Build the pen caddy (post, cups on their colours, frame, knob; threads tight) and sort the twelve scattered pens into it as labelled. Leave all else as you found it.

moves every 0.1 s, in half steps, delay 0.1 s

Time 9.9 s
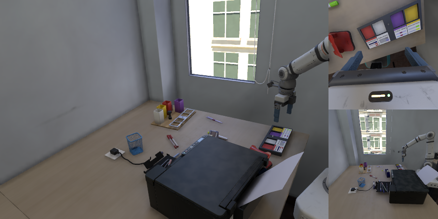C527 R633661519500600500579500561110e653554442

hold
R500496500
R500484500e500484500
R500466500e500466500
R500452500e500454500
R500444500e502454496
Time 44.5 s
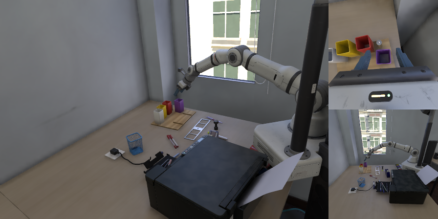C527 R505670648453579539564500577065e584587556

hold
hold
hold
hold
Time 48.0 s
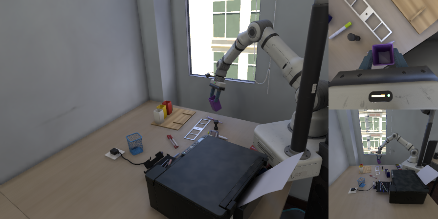C527 R564671608469593479458506590050e610557554

R612514424484446527500
R604524430486454529500
R579542449489466525500
R548556469493476518500
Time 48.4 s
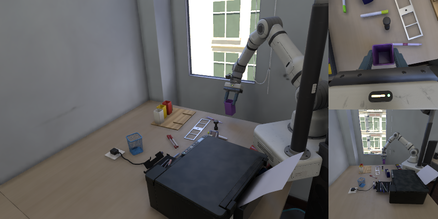C527 R586673593466583457426504567050e621555557

R521556485496486508500
R508544496
R500522500
hold
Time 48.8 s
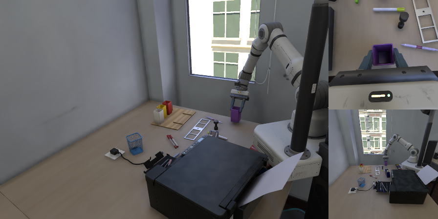C527 R592683589464579450419500558050e624563562

hold
hold
hold
R502502500
R502506500
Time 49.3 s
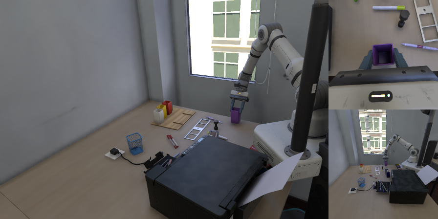C527 R592684589464579450419500558050e624563563

R500508500
R500510500
R500510500
R500510500
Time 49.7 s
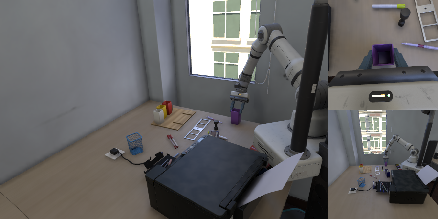C527 R592686589464579450419500558050e624564563

R500500500
hold
hold
hold
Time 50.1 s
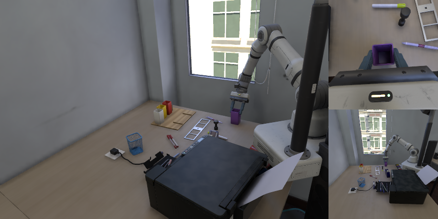C527 R592686589464579450419500558050e624565564

hold
hold
R500498500500500500513
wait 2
R500500500
hold
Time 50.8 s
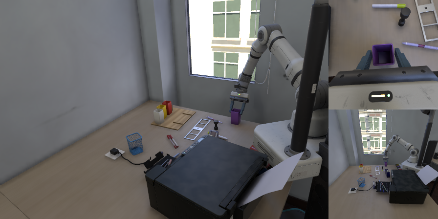C527 R592686589464579450419500558063e624565564

hold
R500496498
R500478498
R500456500500502502496
R496436500500504500500
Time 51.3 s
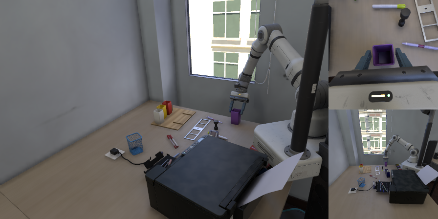C527 R592685589464579450419500558063e624564563

R486430501500508500500
R448432507500516498500
R408440511500528498500
R377458515500538496500
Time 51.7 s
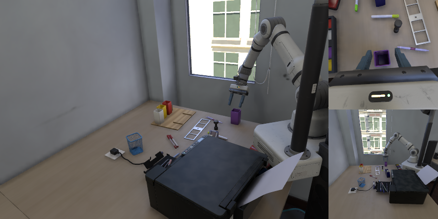C527 R588672589461579453423500563059e624555557

R365476518500544496500
R361486520500548498500
R361490522502550498500
R361490522502554496500
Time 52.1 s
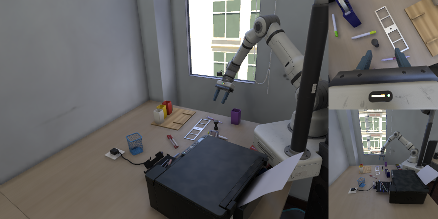C527 R562666593452581465444502583059e614552552

R361490522502556496500
R361492522502558496500
R361492524502558496500
R361490524500558496500
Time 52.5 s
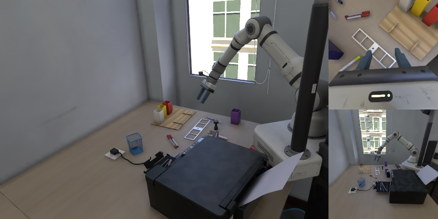C527 R534664598446583486479503598059e601553546

R365490522500556496500
R371492521502552496500
R377492521502548496500
R385492519502544498500
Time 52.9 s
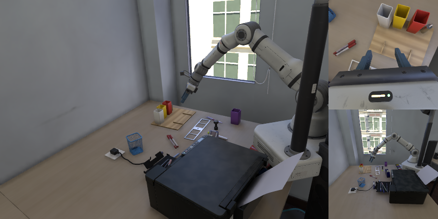C527 R507662602447585507517503599059e588558541

R389494518502540498500
R389502518502538498500
R391514518502536496500
R413538515502530498500
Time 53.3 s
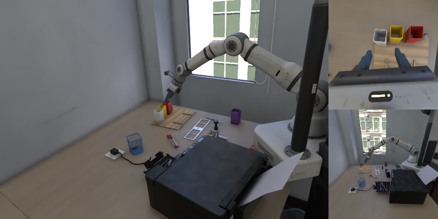C527 R484661606453586521544502590059e574570537

R440556509502524500500
R470556506
R488544503500504500500
R498524500
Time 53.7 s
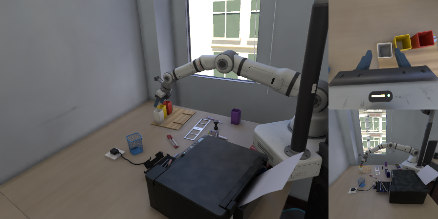C527 R471670608459586529558500581059e565589537

hold
hold
hold
hold
R504504502500502500500
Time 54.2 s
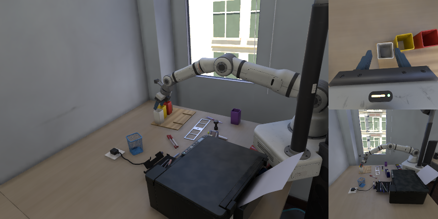C527 R471673608459586529558500581059e564591537

R508510502
R508518500500502500500
R506522500500502500500
R504526498
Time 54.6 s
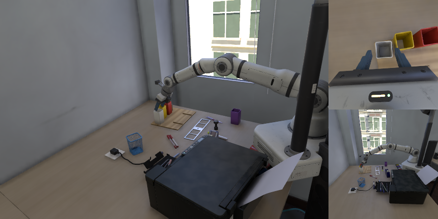C527 R472676608459586530559500581059e564591537

R502528500
R500528500
R500528500
R500526500
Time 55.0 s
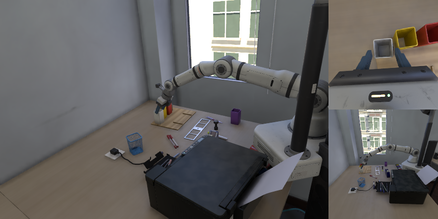C527 R472681608459586530560500580059e564594538

R500522500
R500512500
hold
hold
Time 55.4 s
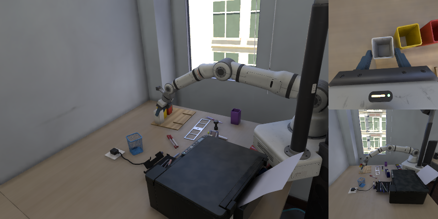C527 R472685608459586530560500580059e563597538

R500498500500500500487
hold
hold
hold
hold
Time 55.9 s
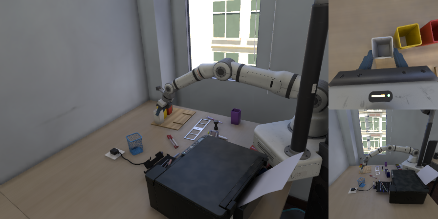C527 R472685608459586530560500580050e563597538

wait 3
R500480500
R500458500
R500438498
R500434498
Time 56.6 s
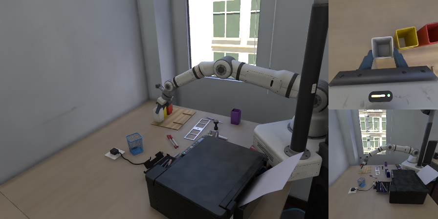C527 R472680608459586530560500580049e564594538

R500432500
R500432500
R502432500
R506432498500504500500
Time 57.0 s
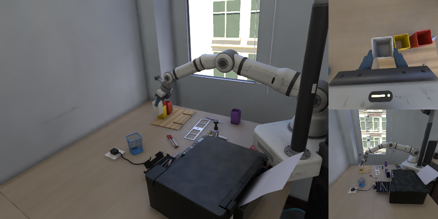C527 R472666608459586530560500580049e565586537

R530434496500518498500
R560436493500534500500
R591452487500546500500
R613472484500554500500
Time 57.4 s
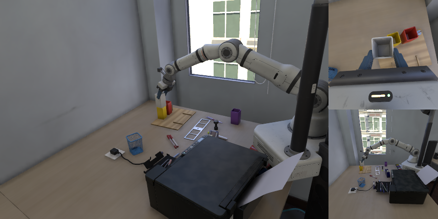C527 R480654607464586536572500570049e569573533

R621490483500560498500
R623496483500564498500
R625500481500568498500
R629500481500574500500
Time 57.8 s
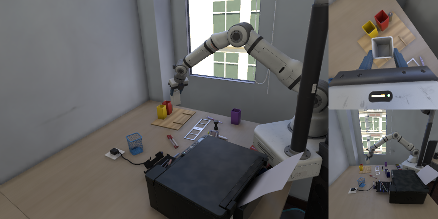C527 R504651603482586547594500535049e577555527

R635500478500580500500
R637500478500584500500
R639500476500586498500
R639500474498588498500
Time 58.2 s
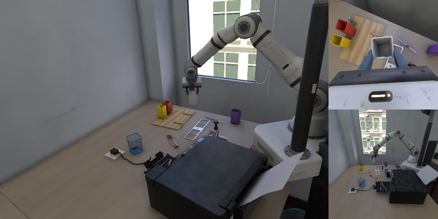C527 R531651599509586550598501481049e584546523

R637500472498590500500
R637500470500590500500
R634502468500590498500
R634500466498588498500
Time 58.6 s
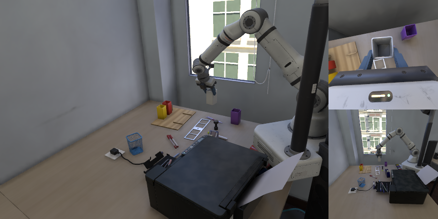C527 R558651593536586535569501428049e590541523

R632500466498588500500
R632502466500586500500
R628508467500582498500
R624518467498578498500
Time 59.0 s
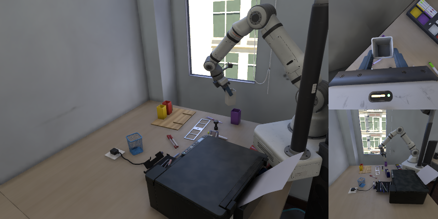C527 R585651586549587509516501401049e599538527

R610542470498574500500
R595568475498570500500
R563594480500564500500
R535608488500556500500
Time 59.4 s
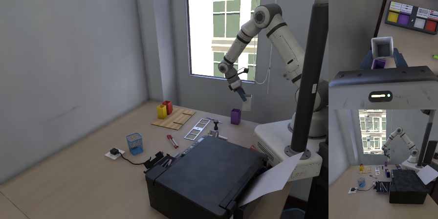C527 R606661580547586483466500406049e608539535

R514600491500542500500
R504582496500528500500
R500558498
R500540500500504500500
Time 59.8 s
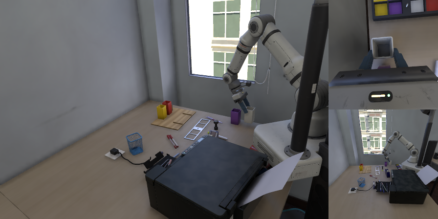C527 R609680578541586471442500419049e607551548

R500520500
R500506500
hold
hold
R500500500
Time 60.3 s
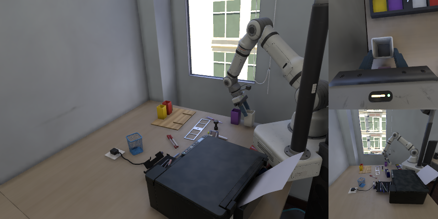C527 R609684579541586470441500419049e606555550

R500504500
R500506500
R500508500
R500508502
R500510502
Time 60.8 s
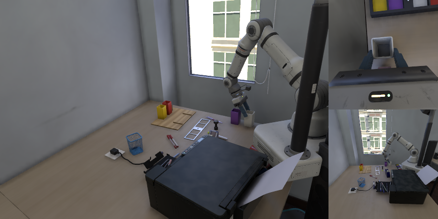C527 R609685579541586470441500419049e606555551

R500510502
R500510500
R500500500
hold
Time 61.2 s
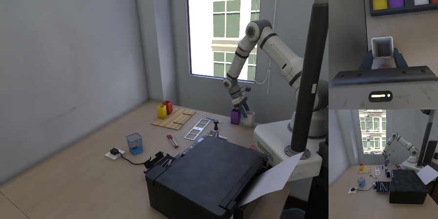C527 R609687579541586470441500419050e606557552

hold
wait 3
R500500498500500500514
hold
hold
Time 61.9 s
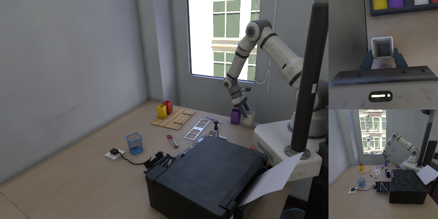C527 R609687579541586470441500419049e606557552

hold
hold
hold
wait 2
R500478500
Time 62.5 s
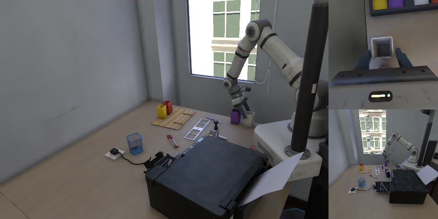C527 R609687579541586470441500419063e606557552

R500456500502500500495
R498438500502500502500
R490434503502500504500
R457436514507500510500
